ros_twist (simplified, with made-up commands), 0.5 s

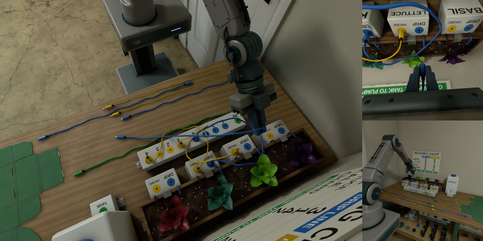R 797 104 201, 70 3 -71, -4 100 0, 11. Camera 891 -186 714, -37 18 -91, 43 90 0

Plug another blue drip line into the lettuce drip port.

twist: {linear: {x: 0.005, y: -0.002, z: -0.129}, angular: {x: -0.01, y: 0.00, z: 0.01}}
gripper: {position: 0.000}
